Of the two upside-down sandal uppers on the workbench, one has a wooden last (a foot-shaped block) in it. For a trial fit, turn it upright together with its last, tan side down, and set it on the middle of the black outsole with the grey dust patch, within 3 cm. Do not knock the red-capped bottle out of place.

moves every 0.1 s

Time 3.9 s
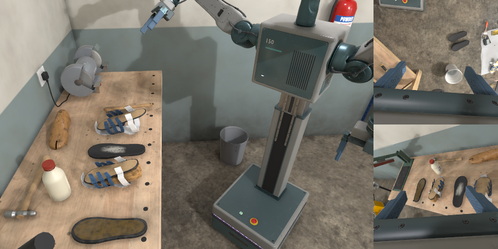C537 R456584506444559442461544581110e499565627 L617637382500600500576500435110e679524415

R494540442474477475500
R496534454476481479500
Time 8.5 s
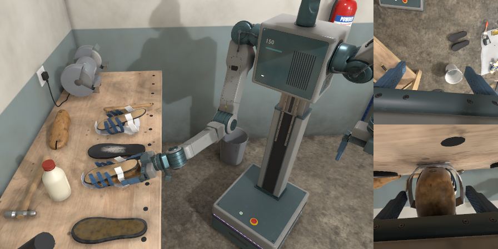C537 R433698435405529493507500400110e541691510 L618637382500600500576500435110e680524415

hold
hold
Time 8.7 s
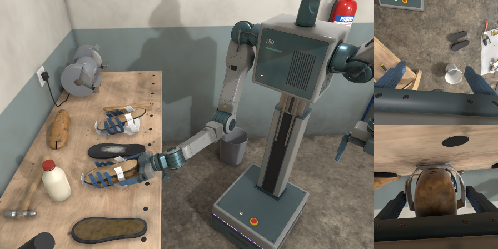C537 R431699435405529493507500400110e540691510 L618637382500600500576500435110e680524415

R500499501500500500460
R500499501500500500460
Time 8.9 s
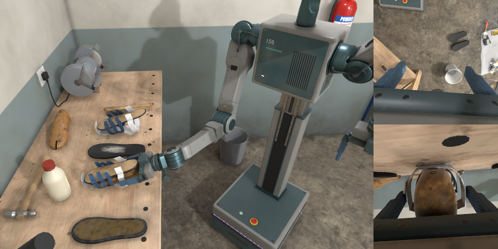C537 R431699435405529493507500400110e540691510 L618637382500600500576500435110e680524415

R500499501500500500460
hold
